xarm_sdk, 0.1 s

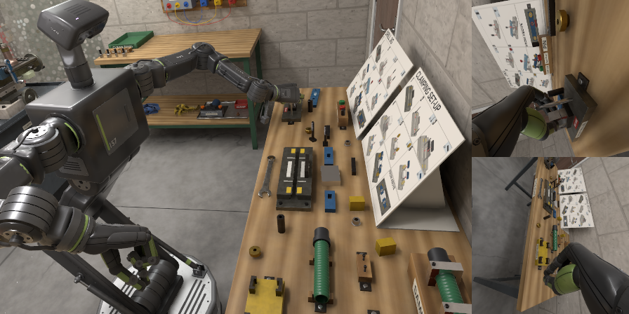R 453 -450 201, 35 -20 -91, 40 91 -4, 0, tips 14 38 124, 18 48 125, 6 44 68, -10 41 60, -22 40 55. L 483 578 60, -11 85 -52, -99 -15 -3, 16, tips 14 -32 124, 24 -62 125, 6 -63 125, -10 -43 56, -22 -42 50. Base. Camera 795 -768 703, -34 77 -54, 94 33 -12
right.set_servo_cartesian([452.8, -449.8, 201.1, -177.5, 23.7, 157.2])
right.set_gripper_position(0)
right.move_thumb(13.9, 37.5, 123.5)
right.move_index(18.4, 48.5, 124.8)
right.move_middle(6.1, 43.8, 68.1)
right.move_ring(-9.8, 41.4, 60.3)
right.move_little(-21.8, 39.6, 54.8)
left.set_servo_cartesian([483.0, 578.1, 60.4, -177.0, 58.9, -78.8])
left.set_gripper_position(140)
left.move_thumb(14.3, -31.6, 124.2)
left.move_index(23.6, -62.1, 125.0)
left.move_middle(6.3, -62.7, 125.4)
left.move_ring(-10.2, -43.4, 55.6)
left.move_little(-22.1, -41.8, 50.4)
base.move(0.0, 0.0, 0.0)

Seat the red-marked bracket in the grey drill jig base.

right.set_servo_cartesian([452.9, -449.6, 201.2, -177.5, 23.8, 157.2])
right.move_thumb(14.6, 41.3, 122.5)
right.move_index(19.0, 50.4, 124.7)
right.move_middle(6.1, 43.8, 68.0)
right.move_ring(-10.0, 41.6, 60.5)
right.move_little(-21.0, 40.1, 55.5)
left.set_servo_cartesian([482.7, 577.8, 60.4, -177.1, 58.9, -79.4])
left.set_gripper_position(206)
left.move_thumb(14.3, -27.6, 124.2)
left.move_index(23.6, -67.1, 125.0)
left.move_middle(5.3, -67.7, 125.3)
left.move_ring(-10.3, -43.6, 55.5)
left.move_little(-21.7, -41.8, 50.3)
